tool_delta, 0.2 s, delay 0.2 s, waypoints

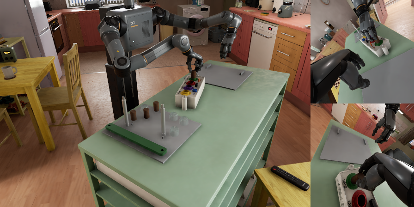R 211 513 1304, -3 100 3, 93 2 36, 22, tips 17 26 124, 25 65 125, 6 64 124, -14 43 56. L 420 463 1404, 0 100 -1, 48 0 88, 43, tips 16 -17 124, 26 -76 125, 6 -76 124, -13 -40 66. Base. Camera 1512, -3 49 87, 100 5 0

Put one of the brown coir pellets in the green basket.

R500500510499499500486t501510498i500494498m500497499r500500500 L500500500499500499501t500500500i500500500r500500499 B500500500
